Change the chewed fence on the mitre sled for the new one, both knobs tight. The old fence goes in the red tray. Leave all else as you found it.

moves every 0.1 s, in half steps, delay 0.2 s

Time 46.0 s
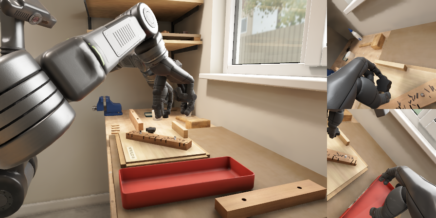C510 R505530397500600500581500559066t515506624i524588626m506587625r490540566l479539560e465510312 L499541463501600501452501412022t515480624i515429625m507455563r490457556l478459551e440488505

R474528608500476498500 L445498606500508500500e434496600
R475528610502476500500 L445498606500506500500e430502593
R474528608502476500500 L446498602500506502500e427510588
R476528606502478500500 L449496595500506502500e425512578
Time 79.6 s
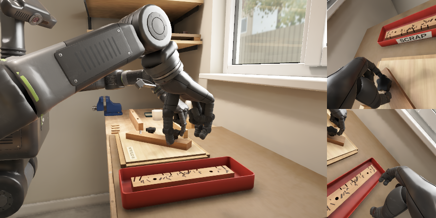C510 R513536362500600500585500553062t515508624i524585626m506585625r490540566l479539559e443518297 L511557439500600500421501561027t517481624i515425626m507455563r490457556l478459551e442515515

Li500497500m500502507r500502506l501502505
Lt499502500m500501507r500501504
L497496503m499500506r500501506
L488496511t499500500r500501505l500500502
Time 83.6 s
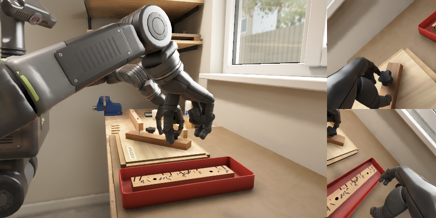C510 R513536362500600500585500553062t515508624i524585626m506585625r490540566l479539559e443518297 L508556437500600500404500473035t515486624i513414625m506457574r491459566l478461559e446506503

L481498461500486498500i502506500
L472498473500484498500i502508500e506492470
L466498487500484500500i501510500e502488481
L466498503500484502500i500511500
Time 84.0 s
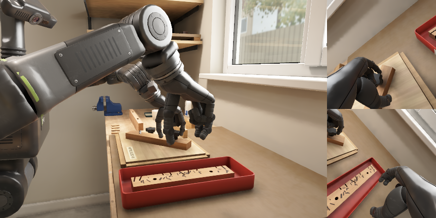C510 R513536362500600500585500553062t515508624i524585626m506585625r490540566l479539559e443518297 L505556430501600500407501463036t515486624i516414625m506457574r491459566l478461559e449506495

L469498519500484502500i499510500
L477498536500482500500i499507500
L487500544500482500500i498501500
L501502543500482500500i498496500
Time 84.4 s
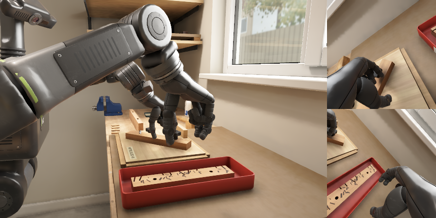C510 R513536361500600500585500553062t515508624i524585626m506585625r490540566l479539559e443518297 L500556432500600500410500455028t515486624i517428625m506457574r491459566l478461559e448504496

L512502536500482502500i497492500
L524502525500482502500i497489501
L532502514500482500500i497487501
L536502496500484500500i498487501
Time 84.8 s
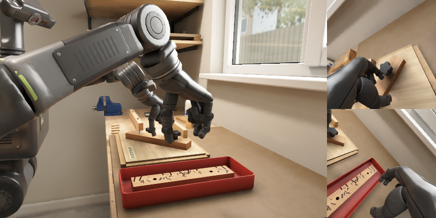C510 R513536362500600500585500553062t515508624i524585626m506585625r490540566l479539559e443518297 L502556439500600500417500444028t515485624i514427625m506457574r491459566l478461559e447505498

L537500482500484500500i500490500
L532498468500484500500
L524498460500484500500i502499500
L511498457500486498500i502503500
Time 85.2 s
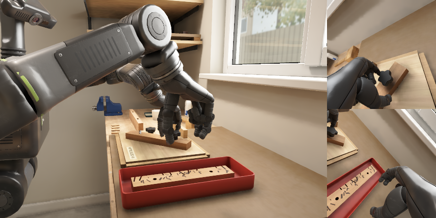C510 R513536362500600500585500553062t515508624i524585626m506585625r490540566l479539559e443518297 L508556436500600500424500436035t515485624i512414625m506457574r491459566l478461559e450506490

L499498457500486498500i502505501e504496442
L486498466500484498500i502508501
L476498475500484500500i502510500
L467500489500484500500i501511500
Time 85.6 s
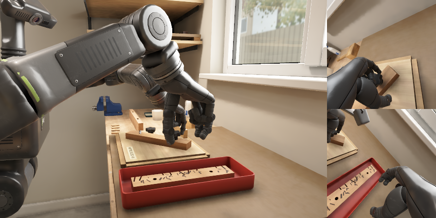C510 R513536362500600500585500553062t515508624i524585626m506585625r490540566l479539559e443518297 L510556429500600500431500428036t515486624i515412626m506457574r491459566l478461559e451506479

L464500504500484500500i499511499
L463500520500482500500i498508500
L468498534500482502500i498502500
L480500541i497496500
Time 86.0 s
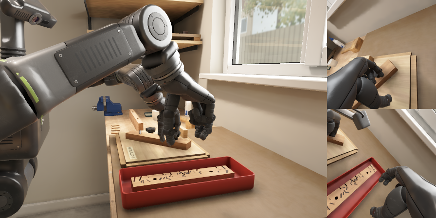C510 R513536361500600500585500553062t515508624i524585626m506585625r490540566l479539559e443518297 L504556427501600500438501421028t515486624i517428625m506457574r491459566l478461559e451506478

L492502541i497492500
L508502537i497490501
L520502528500496500500i498488501
L532502517500490500500i498487501
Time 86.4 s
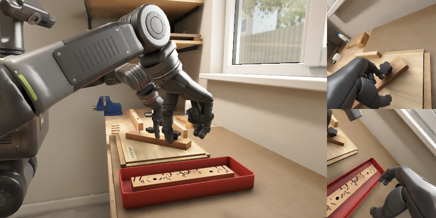C510 R513536362500600500585500553062t515508624i524585626m506585625r490540566l479539559e443518297 L502556435500600500442500418028t515485624i514428625m506457574r491459566l478461559e450506484

L541500501500482500500i500489500
L546500484500472500500i501493500
L540500477500466500500i501498500
L520500500500476498500i502502500
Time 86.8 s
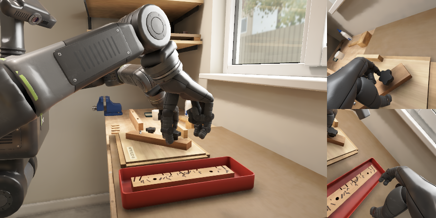C510 R513536362500600500585500553062t515508624i524585626m506585625r490540566l479539559e443518297 L509557436500600501453500412035t515485624i513414625m506457574r491459566l478461559e451508478

L500500529500490498500i502505501
L493498534i502506501e499492531
L494498520i501505500
hold
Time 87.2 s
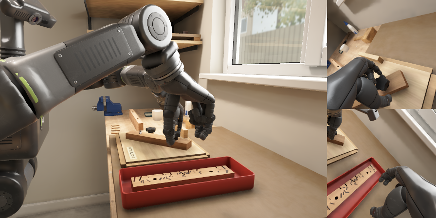C510 R513536362500600500585500553062t515508624i524585626m506585625r490540566l479539559e443518297 L511557438500600500462500407033t515486624i515418626m506457574r491459566l478461559e451508476

hold
hold
hold
Lt500498500i500502500
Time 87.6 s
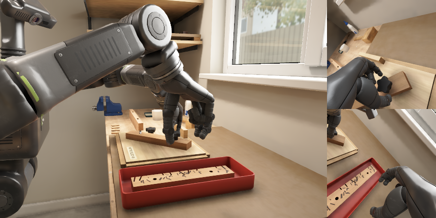C510 R513536362500600500585500553062t515508624i524585626m506585625r490540566l479539559e443518297 L511557438500600501462500407032t515486624i515421625m506457574r491459566l478461559e451508476

Lt500496500i500505500
Lt500496500
Lt500496500i500505500
Lt500496500i500504500
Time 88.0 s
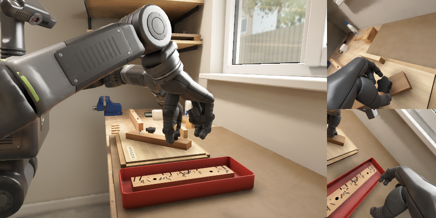C510 R513536362500600500585500553062t515508624i524585626m506585625r490540566l479539559e443518297 L511557438500600500462500407027t515483624i515425625m506457574r491459566l478461559e451508476

Lt500501500i500504500
Li499504500
Lt500494499i500505499
Lt502481496i502516496m500500497r500500498l501499498
Lt502471493i503525492r500500497
L498496500500504500500t503470492i504527491m500500497l501500497
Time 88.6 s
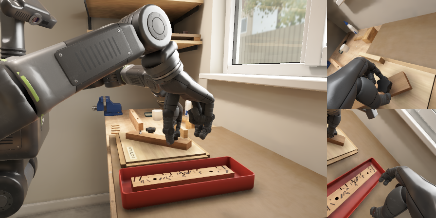C510 R513536362500600500585500553062t515508624i524585626m506585625r490540566l479539559e443518297 L511557438500600500462500407022t515480624i515430625m506457572r491459565l479460558e451508476

L498496502500532500500t503470491i504529490m500500497r499500497l500500498
L498496502500564500500m500500497r499500497l500500498
L498496502498582498500m500500497r500500497l500500498
L498496502498586498500m500500497r500500497l500499498e487488581
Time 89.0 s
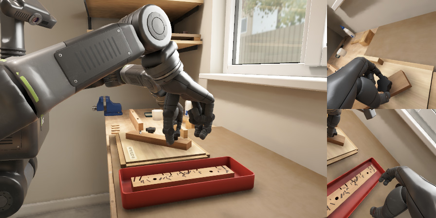C510 R513536362500600500585500553062t515508624i524585626m506585625r490540566l479539559e443518297 L511557438500600501444500417021t515479624i514430625m506457569r490460562l479460555e451507482

L498498502500588500500
L500496500500588500500t500470491m500500497r500499497l500499498
L500496500500586500500
L498496500498586498500e480512566
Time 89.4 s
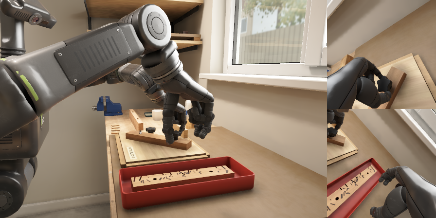C510 R513536362500600500585500553062t515508624i524585626m506585625r490540566l479539559e443518297 L511557438500600501404500470021t517479624i514430625m506457565r490459558l478459553e448506498

L498496500498588498500m500499498r500499498l500499499
L498498500500584498500
L498496498500564498500
L498496498500544500500t494471491m500499500r499499499
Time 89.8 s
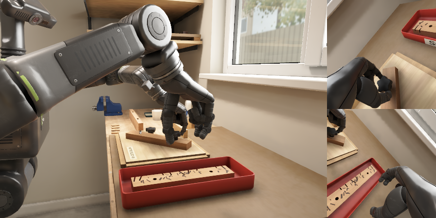C510 R513536362500600500585500553062t515508624i524585626m506585625r490540566l479539559e443518297 L511557439500600500404500527021t521478624i514430625m506456563r490458556l478458551e444510511

L498498500500500500500
Lt490471491
hold
L498498500
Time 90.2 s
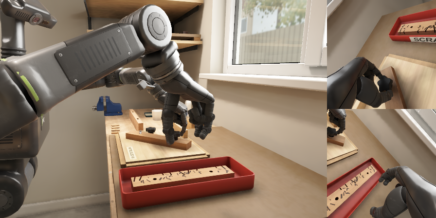C510 R513536362500600500585500553062t515508624i524585626m506585625r490540566l479539559e443518297 L511557439500600500405500531021t520478625i514430625m506455563r490457556l478458551e443511512

hold
Lt495472491
L498496500t496486497i503514497
Lt499500500i500499500
L498494500t500501500
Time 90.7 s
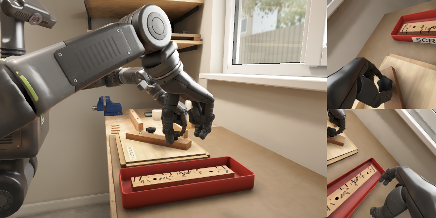C510 R513536362500600500585500553062t515508624i524585626m506585625r490540566l479539559e443518297 L511557438500600500405500530022t520479625i514429625m506455563r489457556l478458551e443511512

Lt500501500i500499500
L498494502t500501500i500499500
L498492502t500502500i500497500
L497480503t497508499i500491500m500501505r500502503l500500502
L493466506t496507499i501493500m500502507r500502506l501502505
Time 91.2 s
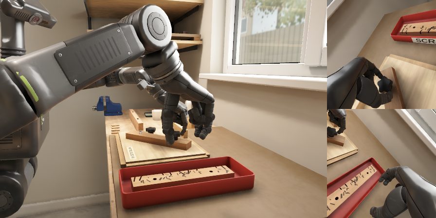C510 R513536362500600500585500553062t515508624i524585626m506585625r490540566l479539559e443518297 L511556438500600500405500531026t520482625i514427625m506455563r489457556l478458551e443511512

L483464524500496500500t496504500m500502508r500501504l500501503
L464474551500492500500m500500506r500499505l501502505
L448486573500490500500t499499500r500500505e457486567
L439496587500488500500t499499500m500499502e447488575
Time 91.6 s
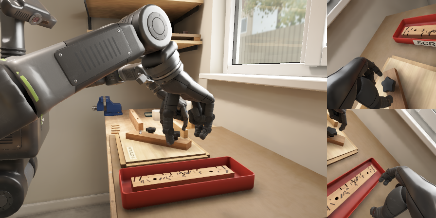C510 R513536362500600500585500553062t515508624i524585626m506585625r490540566l479539559e443518297 L510551441500600500404500529035t516488624i515420625m506457571r490459561l478459555e440508516

L437502587500488500500l500500502
L439504585500488502500m500500501
L447504575500488502500r500500501
L453502566500490502500
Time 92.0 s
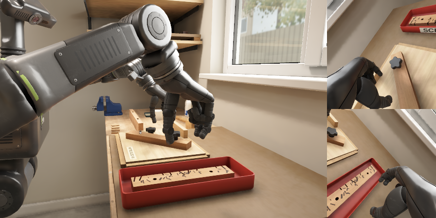C510 R513536362500600500585500553062t515508624i524585626m506585625r490540566l479539559e443518297 L498550458501600500402501521035t515487624i515420625m506456574r490459565l478461559e429507532

L461502556500492500500
L469500544500494500500
L480500529
hold
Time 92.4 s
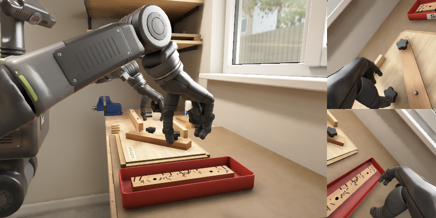C510 R513536362500600500585500553062t515508624i524585626m506585625r490540566l479539559e443518297 L489551471501600500401501514034t515487624i515420625m506456574r490459566l478461560e419509541

L497498503
hold
hold
L500514502500498500500
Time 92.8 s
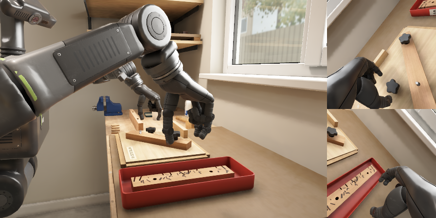C510 R513536362500600500585500553062t515508624i524585626m506585625r490540566l479539559e443518297 L488551473500600500401500514034t515487624i515420625m506456574r490459566l478461560e418509542

L500530500500496500500e504508499
L500542498498496500500
L502540498498496500500
L500540500
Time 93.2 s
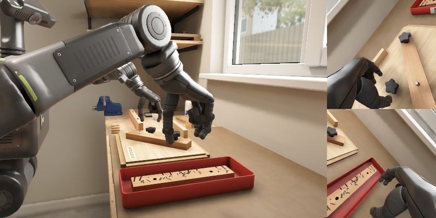C510 R513536362500600500585500553062t515508624i524585626m506585625r490540566l479539559e443518297 L488556473500600500401500512034t515487624i515420625m506456574r490459566l478461560e418511542

L500534500
L498520502
hold
hold
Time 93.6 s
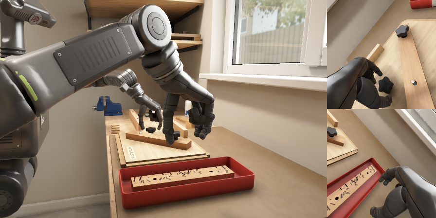C510 R513536362500600500585500553062t515508624i524585626m506585625r490540566l479539559e443518297 L488563472500600500401500511034t515487624i515420625m506456574r490459566l478461560e419514542

hold
L498498500t500495500i500505500
hold
Lt500495500i500505500
Lt500496500i500505500
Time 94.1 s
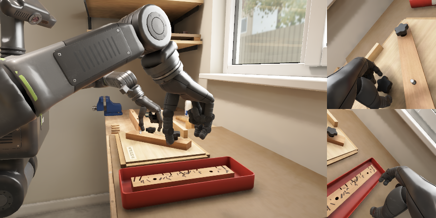C510 R513536362500600500585500553062t515508624i524585626m506585625r490540566l479539559e443518297 L488563472500600500401500511029t515484624i515423625m506456574r490459566l478461560e419514542

Lt500496500i500505500
Lt500496500i500505500
Lt500499500i500501500
Lt500494499i500506499m500500499r500500499l501500499
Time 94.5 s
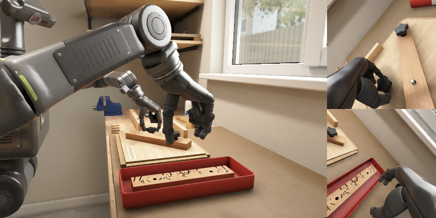C510 R513536362500600500585500553062t515508624i524585626m506585625r490540566l479539559e443518297 L488563472500600500401500511024t515481625i515427626m506456574r490459566l478461560e419514542

Lt500489498i501511498m500500497r500500497l501500497
Lt501486497i502515497
L498488500500494500500m500500497r500500497l501500497
L498472500500486500500t501485497i502515496m500500497r500500497l501500498
L498456500500474500500m500500497l501500498
L498452500500460500500m500500497r500500497l500500498e522462477
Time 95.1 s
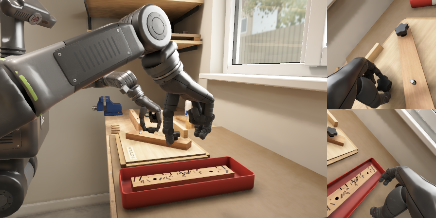C510 R513536362500600500585500553062t515508624i524585626m506585625r490540566l479539559e443518297 L488562472500600500400500508022t515479624i515429625m506456570r490460562l479461556e420513541

L496452499502452500500m500500497l500500498e527460472
L493454495502450500500e529456465
L489458486500450500500m500500497r500499497l500499498
L483470477500450500500
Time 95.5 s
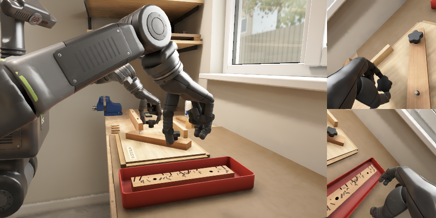C510 R513536362500600500585500553062t515508624i524585626m506585625r490540566l479539559e443518297 L488552472500600500403500476022t515479624i515429625m506456566r490460559l479460553e424506536

L479480470500450500500
L478488464500450500500m500499498r500499499l500499499e542472440
L477494462500450500500e536452431
L475498462500450500500e527440429
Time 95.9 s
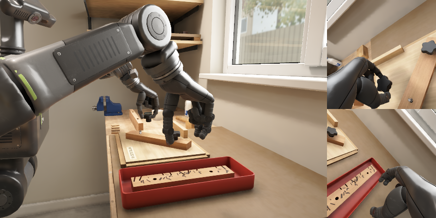C510 R513536362500600500585500553062t515508624i524585626m506585625r490540566l479539559e443518297 L485548467500600500415500448022t515479624i515429625m506456564r490459557l478459552e432500525

L476496464500450500500r500499499e520434424
L476496466500454500500e514438425
L480498476500466500500e506452443
L490498490500482500500e502476471
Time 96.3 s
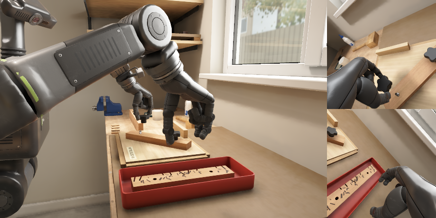C510 R513536362500600500585500553062t515508624i524585626m506585625r490540566l479539559e443518297 L480547458500600500441500419022t515479624i515429625m506455563r490458556l478459551e436487511

hold
hold
hold
hold
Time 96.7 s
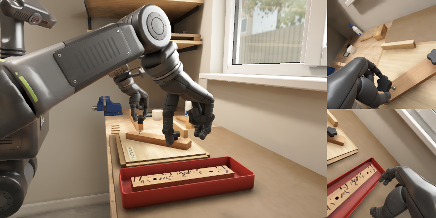C510 R513536362500600500585500553062t515508624i524585626m506585625r490540566l479539559e443518297 L479547457500600500448500415022t515479624i515429625m506455563r490457556l478459551e436484508

hold
L498500498
hold
hold
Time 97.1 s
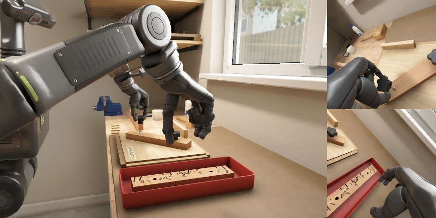C510 R513536362500600500585500553062t515508624i524585626m506585625r490540566l479539559e443518297 L479547457500600500447500415022t515479624i515429625m506455563r490457556l478459551e437484507

hold
L498500502
L498506502
L498510500
L498510500
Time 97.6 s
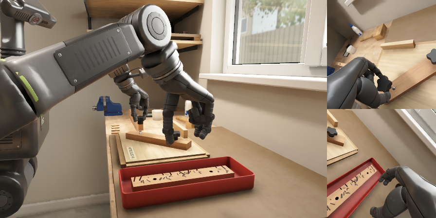C510 R513536362500600500585500553062t515508624i524585626m506585625r490540566l479539559e443518297 L479548457500600500447500415022t515479624i515429625m506455563r490457556l478459551e437485507

L498508500
L497508503
L497510503
L498510502
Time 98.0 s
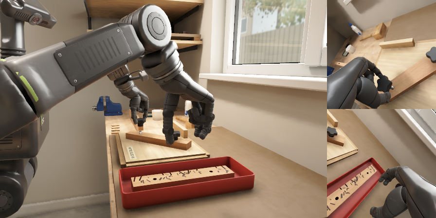C510 R513536362500600500585500553062t515508624i524585626m506585625r490540566l479539559e443518297 L478551457500600500447500415022t515479624i515429625m506455563r490457556l478459551e438486507

L498510500
L498510500
L498510500
L498510502
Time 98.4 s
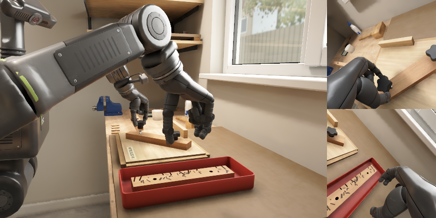C510 R513536362500600500585500553062t515508624i524585626m506585625r490540566l479539559e443518297 L479553456500600500447500415022t515479624i515429625m506455563r490457556l478459551e438487507

L497510503
L497510503t502484497
L498510502
L498510500
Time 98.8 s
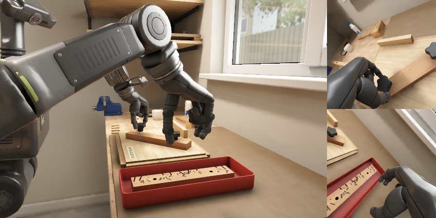C510 R513536362500600500585500553062t515508624i524585626m506585625r490540566l479539559e443518297 L478555457500600500447500415022t516479624i515429625m506455563r490457556l478459551e439489507

L498506500
L498498502
hold
hold
hold
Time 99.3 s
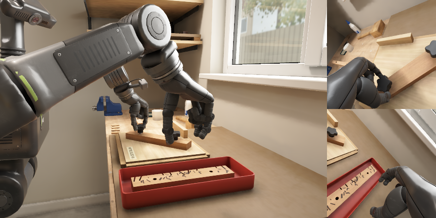C510 R513536362500600500585500553062t515508624i524585626m506585625r490540566l479539559e443518297 L478556457500600500447500415022t516479624i515429625m506455563r490457556l478459551e439489507

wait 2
L500498500500544500500
L500498502500590500500
L498498502500616500500e450506589
L498500502500616500500
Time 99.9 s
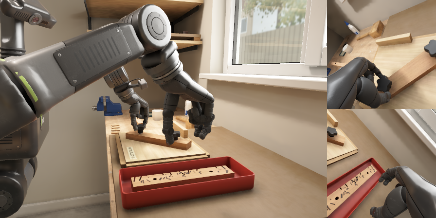C510 R513536362500600500585500553062t515508624i524585626m506585625r490540566l479539559e443518297 L478556457500600500432500426022t515479624i515429625m506455563r490457556l478459551e436490514

L498498502500616500500
L498498502500614500500e440538583
L498500502500608500500t500487498i502513498e446522561
L498498502500598498500t500486497i502514497
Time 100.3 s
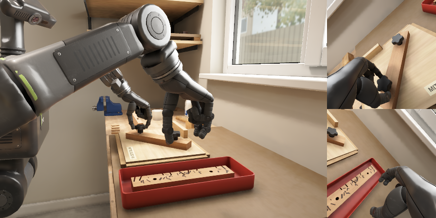C510 R513536362500600500585500553062t515508624i524585626m506585625r490540566l479539559e443518297 L478556457499600501400499508022t517479624i515429625m506455563r490457556l478459551e424495532

L500498500498576498500t499485497i502515497
L500498500498540498500
Lt498490498i501511498
L498498500500502500500t499491498i501509498
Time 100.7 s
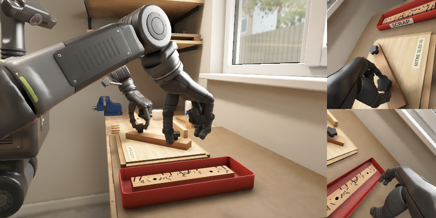C510 R513536362500600500585500553062t515508624i524585626m506585625r490540566l479539559e443518297 L479556457500600500417500556022t516479625i515429625m506455563r490457556l478459551e418499539

Lt499493499i501507499m500500501
Lt499492499i501508499r500500501
L498498502t499490498i502509498
Lt499491499i502508499
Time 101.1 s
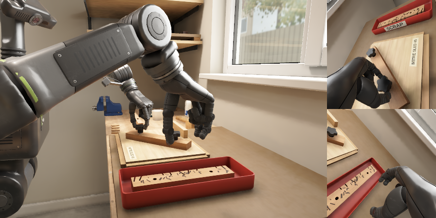C510 R513536362500600500585500553062t515508624i524585626m506585625r490540566l479539559e443518297 L479556457500600500418500557023t516480625i514429625m506455563r490458556l478459551e418499539

hold
L497500503t499490498i501509498
Lt499489498i501511498r499500499
Lt499488497i501513497
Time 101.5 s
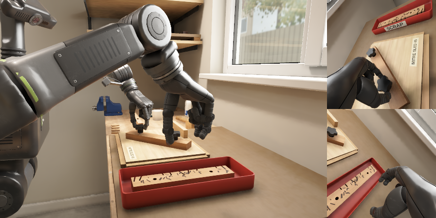C510 R513536362500600500585500553062t515508624i524585626m506585625r490540566l479539559e443518297 L479556457500600500418500557022t516479624i515428626m506455563r490458557l478459551e418499539

Lt499493499i501509499m500500499r500499499
Lt499494499i501508499m500500501
Lt499495499i501506499m500500501r500500501l500500501
Lt500498500i500503500r500501500
Lt501500500i500500499m500500499l500500499
Lt500501500i500499500m500500499l500500499
Lt500502500i500498500
Lt500502500i500498500
L498498502t500505500i500495500m500500501r500500501l501500501
Lm500501505r500502503l501502503
Lm500502507r500501506l501502505
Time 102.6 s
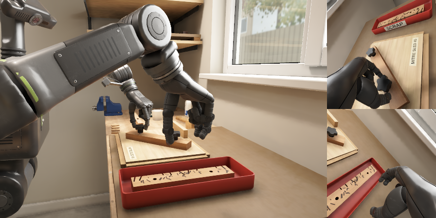C510 R513536362500600500585500553062t515508624i524585626m506585625r490540566l479539559e443518297 L478556457500600500418500557030t516484625i514423626m506455564r490458557l478459551e418499539

Lm500501507r500501504l500501503
Lm500500506l500500502
L490498508r500500502l500500502e491492504
L478496513t499500500
